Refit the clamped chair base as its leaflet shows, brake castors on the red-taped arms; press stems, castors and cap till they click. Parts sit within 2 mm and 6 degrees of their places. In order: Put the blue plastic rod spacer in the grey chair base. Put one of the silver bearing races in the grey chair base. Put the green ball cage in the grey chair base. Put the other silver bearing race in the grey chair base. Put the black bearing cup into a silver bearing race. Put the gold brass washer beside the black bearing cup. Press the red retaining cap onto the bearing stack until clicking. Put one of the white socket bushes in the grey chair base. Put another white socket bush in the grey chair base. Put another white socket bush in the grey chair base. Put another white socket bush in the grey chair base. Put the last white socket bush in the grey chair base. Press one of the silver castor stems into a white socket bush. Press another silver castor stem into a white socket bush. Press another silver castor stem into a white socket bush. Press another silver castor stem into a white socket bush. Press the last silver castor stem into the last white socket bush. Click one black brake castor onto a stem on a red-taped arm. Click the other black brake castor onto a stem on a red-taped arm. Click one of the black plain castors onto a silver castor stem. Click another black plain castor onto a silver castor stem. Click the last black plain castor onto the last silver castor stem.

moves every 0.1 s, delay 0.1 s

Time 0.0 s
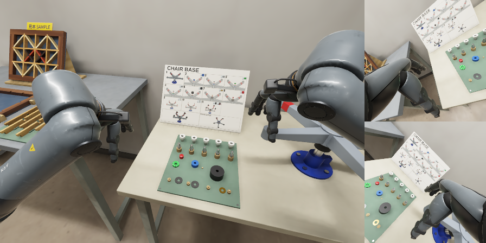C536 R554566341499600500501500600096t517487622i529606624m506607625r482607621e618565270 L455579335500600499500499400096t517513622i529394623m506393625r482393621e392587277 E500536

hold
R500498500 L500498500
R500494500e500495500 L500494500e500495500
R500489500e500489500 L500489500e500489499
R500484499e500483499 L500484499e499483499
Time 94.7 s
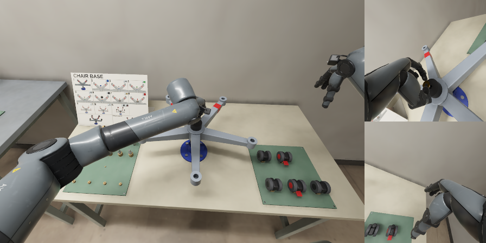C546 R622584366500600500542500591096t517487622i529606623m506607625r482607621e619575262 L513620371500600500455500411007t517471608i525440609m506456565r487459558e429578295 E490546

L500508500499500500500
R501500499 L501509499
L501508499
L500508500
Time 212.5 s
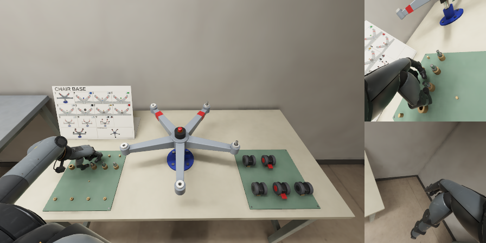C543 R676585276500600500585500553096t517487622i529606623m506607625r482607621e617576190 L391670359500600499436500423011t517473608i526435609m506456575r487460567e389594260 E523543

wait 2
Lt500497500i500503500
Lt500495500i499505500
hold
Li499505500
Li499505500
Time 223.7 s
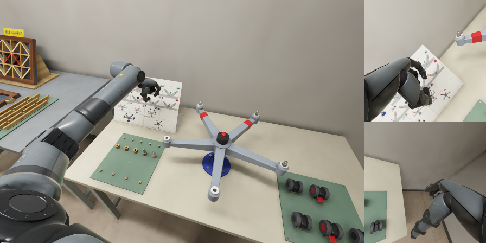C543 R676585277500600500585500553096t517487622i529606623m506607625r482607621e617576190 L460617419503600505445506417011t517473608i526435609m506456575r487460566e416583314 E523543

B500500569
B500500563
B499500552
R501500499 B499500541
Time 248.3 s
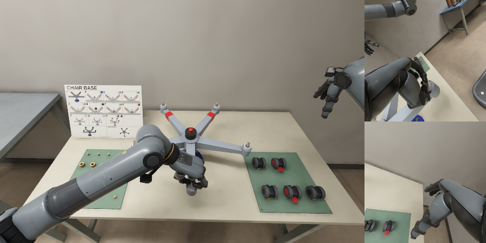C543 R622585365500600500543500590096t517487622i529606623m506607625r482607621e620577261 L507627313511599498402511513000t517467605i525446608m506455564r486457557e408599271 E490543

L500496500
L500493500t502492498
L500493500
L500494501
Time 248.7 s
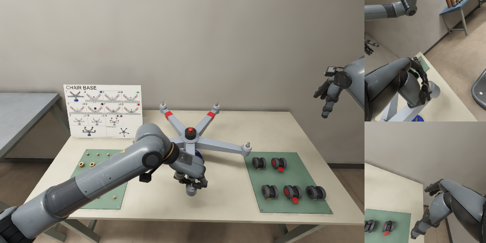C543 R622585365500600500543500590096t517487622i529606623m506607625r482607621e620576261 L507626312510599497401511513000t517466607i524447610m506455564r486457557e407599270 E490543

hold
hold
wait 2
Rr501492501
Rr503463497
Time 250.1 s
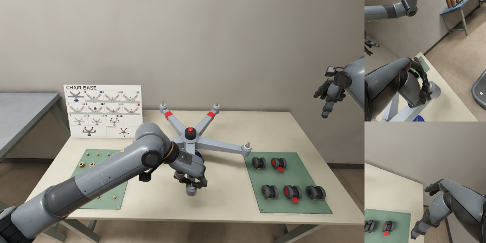C543 R622586365500600500543500590096t517488622i529605624m506606625r487540568e619576261 L507626312511599497402511513000t517466608i524447610m506455564r486457557e407599270 E490543

R496511497501507502500t500511502i499489501m500488500 Li500499500
R497513497502509503500t500510500i499488500m500488500 Lt500502500i500498500
R497516498503512503500t500508500i500498500m500494500 Lt500502499i500497499
R496520498503515503500t500509501i500495501m500496500r500500499 Lt500503500i500497500
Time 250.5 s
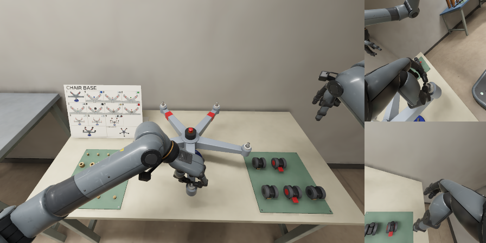C543 R620591364496600504555499583074t517501624i528591625m506592625r487540567e618581259 L507624312511599497402511513002t517469608i525444610m506455564r486457557e407598271 E490543

R495525497503517503500t500501500i500498500m500498500r500500499 L500496500t500507500i501489499m500501504r500501504
R495531496504517504500t500503500i500496500m500496500r500500499 L500489500t501505500i501491499m500501507r500501505
R495534495504517504500t500501499r500500501 L498485501t501502500m500502507r500501505
R495536495504518504500i500498500r500500501 L496486503500499500500m500500506r500501505
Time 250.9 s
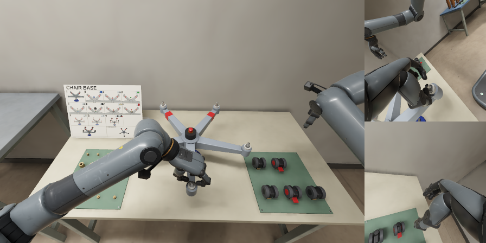C543 R618604363493599510575499566066t517505624i527588625m506588625r487540566e615589256 L507621312511599497402511513012t517474607i526435609m506457570r487458561e407597272 E490543

R496537497504518504500t500514500i499493500m500492499r500500499e491517494 L489489508500497500500m500500505r500501505
R496537498504517503500t500501500i500499500m500499500r500501500 L480492516500497500500t500499500r500501504
R497537497504517502500t500499500r500501500 L476494520500494500500
R497538497505517502500r500500501 L477495519500489501500
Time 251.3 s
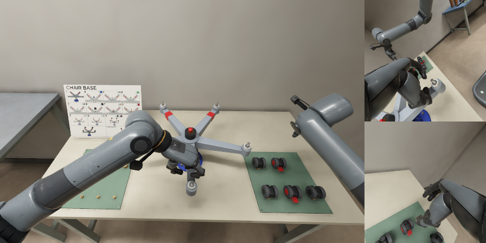C543 R616620362492598519590499544059t517510624i527586625m506585624r487541566e610596253 L500617318511599498401511507011t518473608i526435609m506457575r487459566e403595271 E490543

R498538498505517502500 L480497516500485501500r500500501
R498537498505517501500 L481498515499483501500
R499537499506517501500e485516500 L479498517500482501500
R499536499506517501500e485514501 L478498519500482501500
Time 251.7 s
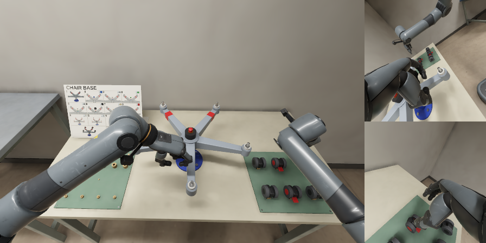C543 R616637362495596528598499519063t517507624i527587625m506587625r487540567e603605253 L491615326509600500402509483010t518472608i526435609m506457575r487459567e398594267 E490543

R499533499504515501500e485513503 L474498521500481501500
R499528499504513501500 L471497524500481501500
R500521499503509501500 L468498524500482501500
R499516500501504500500 L466498524500482501500
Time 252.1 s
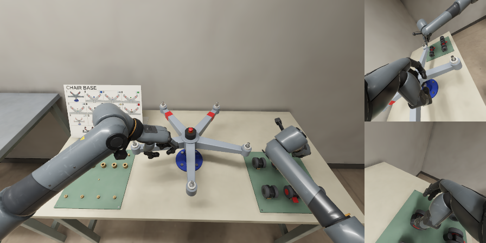C543 R616649361500594534600500500063t517507624i527587625m506587625r487540567e598610254 L478614336508600502411508456010t518472608i526435609m506457575r487459567e394593263 E490543

R500509500500502500500 L465498523500482501500
L464498521500481501500
L464498519500481501500
R500500500 L464498516500482502500
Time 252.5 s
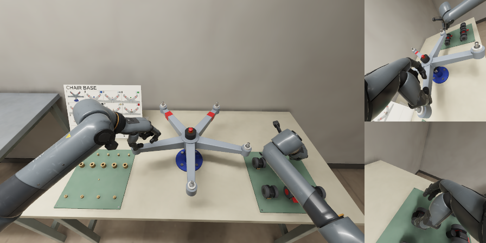C543 R616652361500594534600500498063t517507624i527587625m506587625r487540567e597610254 L462614345506600503426506433010t518472608i526435609m506457575r487459567e391592259 E490543

L462497514500482501500
L461498512499481501500
L461498510499481501500
L460498508499482501500
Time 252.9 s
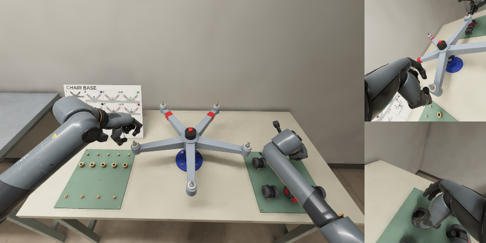C543 R616652361500594534600500499063t517507624i527587625m506587625r487540567e597610254 L445613351503600503448504415010t518472608i526435609m506457575r487459567e387590255 E490543

L460497505499482501500
L459498503499482500500
L458498501500482500500
L458498499499481501500
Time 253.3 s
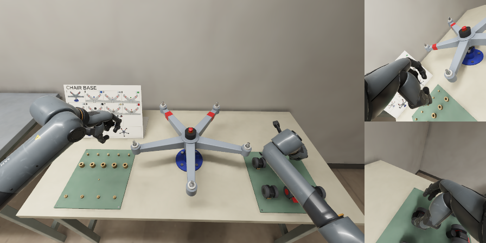C543 R616652361500594534600500499063t517507624i527587625m506587625r487540567e597610254 L427612352502600503474503404010t518472608i526435609m506457575r487459567e384589249 E490543

L460498498499481501500
L463498498499482501500
L467499497499482501500
L471499498499482501500
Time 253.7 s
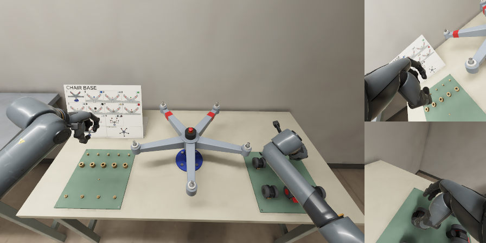C543 R616652361500594534600500499063t517507624i527587625m506587625r487540567e597610254 L411611351501600502502502400010t518472608i526435609m506457575r487459567e382588244 E490543

L474500498499482501500
L477500499499482500500
L475501498499484500500
L469501498499490501500
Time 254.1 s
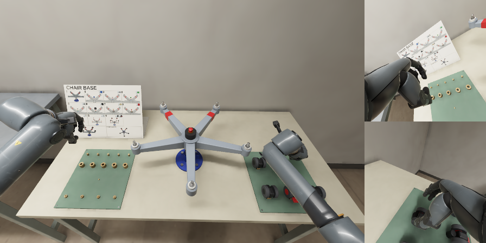C543 R616652361500594534600500499063t517507624i527587625m506587625r487540567e597610254 L399611350501600500528500404010t518472608i526435609m506457575r487459567e382588243 E490543

L469503498500495501500
L476505498500497500500
L485505498500497500500
hold
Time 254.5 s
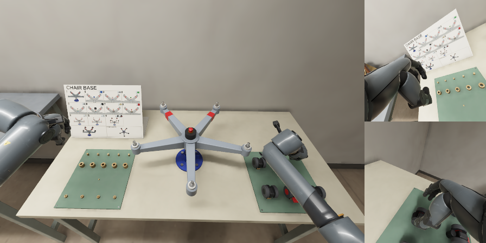C543 R616652361501594534600500499063t517507624i527587625m506587625r487540567e597610254 L389613350500600500534500406010t518472608i526435609m506457575r487459567e381588240 E490543

hold
hold
hold
R499506500
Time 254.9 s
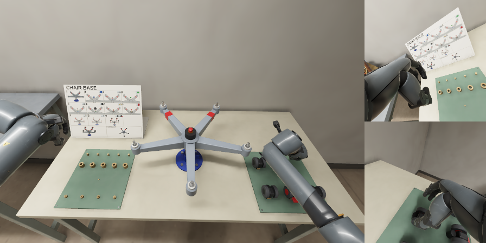C543 R616652361500594534600500499063t517507624i527587625m506587625r487540567e597610254 L389613350500600500534500406010t518472608i526435609m506457575r487459567e380588240 E490543

R498513500
R498520500 L500500500
R499524500501500500500
R500524500e498502500
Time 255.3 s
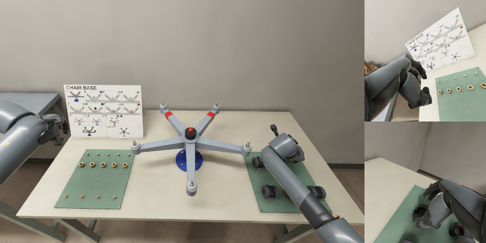C543 R615660362501594534600500499063t517507624i527587625m506587625r487540567e594612254 L389613350500600500534500406010t518472608i526435609m506457575r487459567e380588240 E490543

R500522500
R500517500
R500511500
R500505500
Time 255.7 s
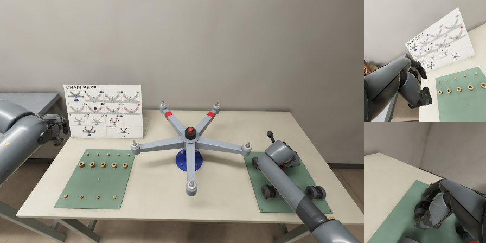C543 R615667361501594535600500499063t517507624i527587625m506587625r487540567e594612255 L389613349500600500534500406010t518472608i526435609m506457575r487459567e380588240 E490543

hold
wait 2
Rt500505500i500496500m500495500
hold
Rt500505500m500495500
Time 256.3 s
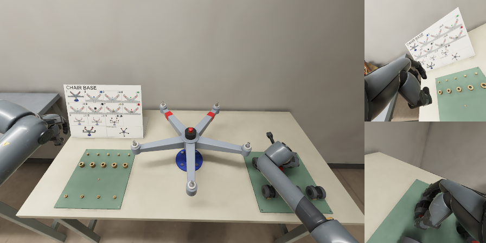C543 R615668362501594535600500499059t517509624i527585625m506585625r487540567e593612255 L389613350500600500534500406010t518472608i526435609m506457575r487459567e380588240 E490543

Rt500504500i500496500m500495500
Rt500504500i500496500m500495500
Rt500504500i500496500m500495500
Rt500504500i500495500m500495500
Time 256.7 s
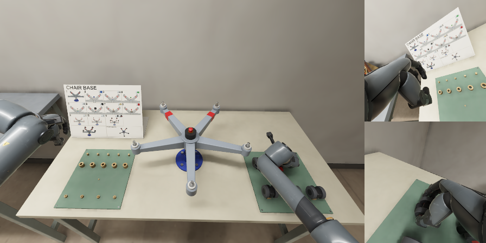C543 R615668362501594535600500499049t517514624i527580625m506578625r487540567e593612255 L389613350500600500534500406010t518472608i526435609m506457575r487459567e380588240 E490543

Rt500499500i500495500m500499500
Ri499494500
Rt500506499i500497499m500497499
Rt501522496i499491498m500490497r500500497
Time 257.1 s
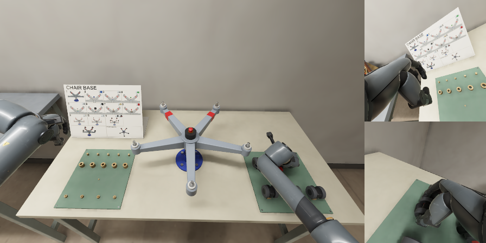C543 R615667362501594535600500499047t517513624i526576625m506577625r487540567e593612255 L389613350500600500534500406010t518472608i526435609m506457575r487459567e380588240 E490543

Rt503535491i499485497m500484495
Rt503538489i499482496m500482494r500500497
R500499500t504538489i498481496m500480494r500500497
R500494500i498480496r500500497
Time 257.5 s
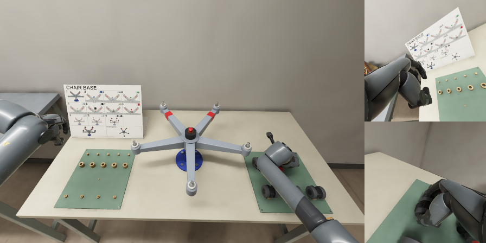C543 R615668362501594535600500499043t516517623i526576625m506576624r487540564e593612255 L389613350500600500534500406010t518472608i526435609m506457575r487459567e380588240 E490543

R500487500500499500500r500500497
R499478499500497500500t505538488r500500497
R498467499500494500500
R493458501500490500500r500501497e515489493
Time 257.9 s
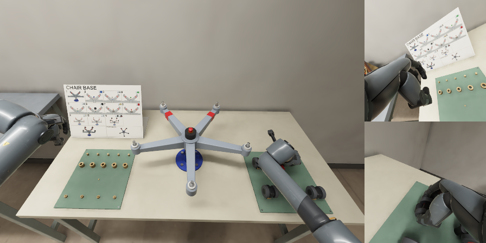C543 R614660361499594535600500502042t516516623i526575625m506575624r487541560e596611253 L389613349500600500534500406010t518472608i526435609m506457575r487459567e380588240 E490543

R485454503500488500500e515488496
R478454504499487500500e511490500
R471458505499487500500r500501498e507494504
R466465507500487500500e505495507
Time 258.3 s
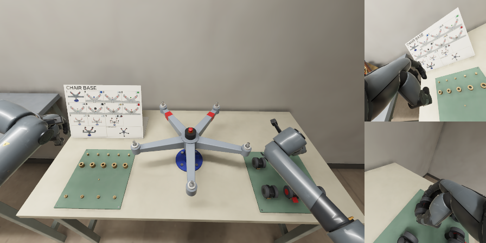C543 R607641363493594534598500520042t516516623i526575625m506575625r487541558e601607252 L389613350500600500534500406010t518472608i526435609m506457575r487459567e380588240 E490543

R464472507500484500500
R461478508500482500500
R456481508500483500500
R452483509500484500500e498498516
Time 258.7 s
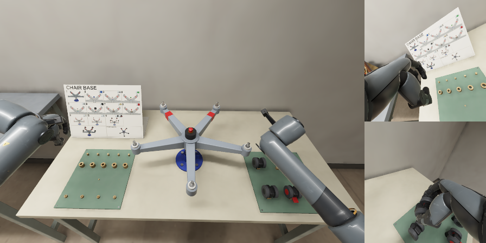C543 R590629366486594532590499543042t516516623i526575625m506575625r486542556e602606256 L389613350500600500534500406010t518472608i526435609m506457575r487459567e380588240 E490543

R450487510499485501500e496498519
R450488512500486501500e492500523
R450489513500487501500e489501525
R451489513500487500500e487500526
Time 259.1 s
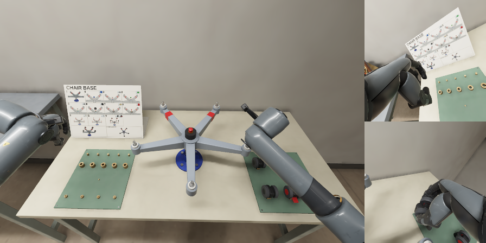C543 R568624371479594527579500561042t516516623i526575625m506575625r486542556e599605266 L389613350500600500534500406010t518472608i526435609m506457575r487459567e380588240 E490543

R450489515500487500500e485499528
R451489517500487501500e484498529
R452489519500486501500
R453489520500486500500
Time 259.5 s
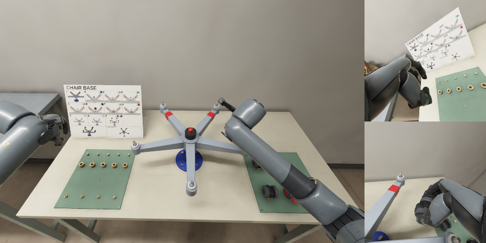C543 R546619378474594523565500576042t516516623i526575625m506575625r486542556e591605279 L389613350500600500534500406010t518472608i526435609m506457575r487459567e381588240 E490543

R453489521500487500500
R454488523500487501500
R454489525500487501500
R455489526501487500500
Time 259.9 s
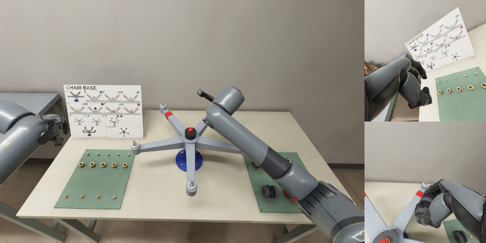C543 R525614387470594516549500587042t516516623i526575625m506575625r486542556e580601292 L389613350500600500534500406010t518472608i526435609m506457575r487459567e380588240 E490543

R456489528501487500500
R456489529501486501500
R457489530500485501500t506538488r500501500e473478527
R460490528500483501500
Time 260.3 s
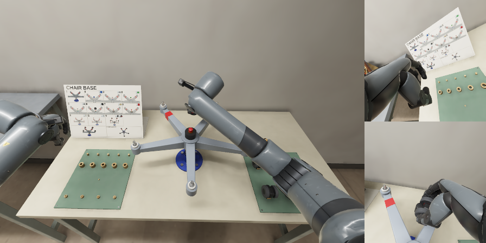C543 R505610399468594510529500596042t516516623i526575625m506575625r486542556e568593305 L389613349500600500534500406010t518472608i526435609m506457575r487459567e380588240 E490543

R464491526501483501500
R466493524501485501500
R467493523501489500500
R470495521501494500500
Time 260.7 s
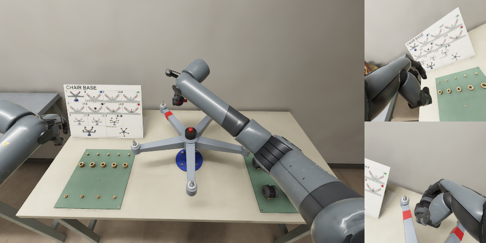C543 R489606410466594502506500600042t518516624i526576625m506575624r486543556e554582313 L389612349500600500534500406010t518472608i526435609m506457575r487459567e380588240 E490543

R474498518501497501500
R482503512
R492507506500499500500
R499507502
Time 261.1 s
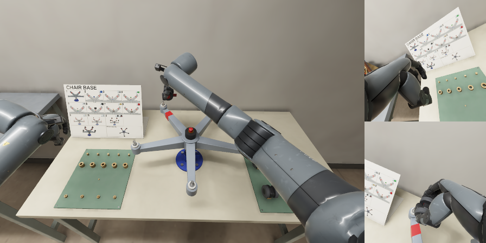C543 R480606416466594500501500600042t518516624i526576625m506575624r486543556e544576316 L389613349500600500534500406010t518472608i526435609m506457575r487459567e381588240 E490543

hold
hold
hold
R500500500
